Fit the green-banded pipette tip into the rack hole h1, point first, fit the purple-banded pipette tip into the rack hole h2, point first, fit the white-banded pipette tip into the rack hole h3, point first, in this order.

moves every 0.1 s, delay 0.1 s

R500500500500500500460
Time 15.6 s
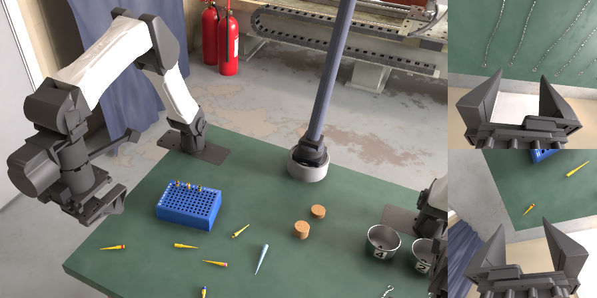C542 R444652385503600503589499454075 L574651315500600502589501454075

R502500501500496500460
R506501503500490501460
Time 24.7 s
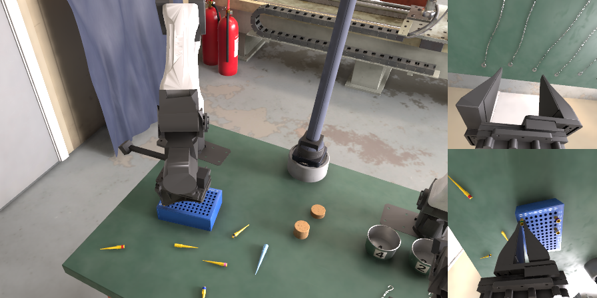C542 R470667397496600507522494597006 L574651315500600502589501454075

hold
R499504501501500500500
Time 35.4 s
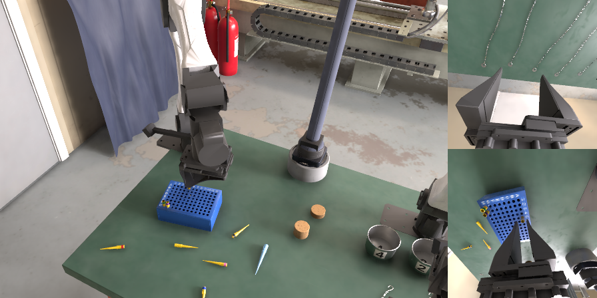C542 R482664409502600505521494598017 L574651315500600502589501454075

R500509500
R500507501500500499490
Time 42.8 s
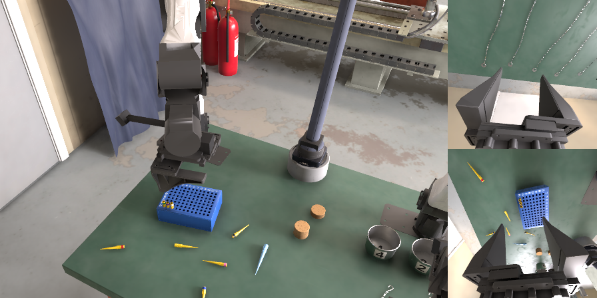C542 R473646396501600505519495598075 L574651315500600502589501454075

done
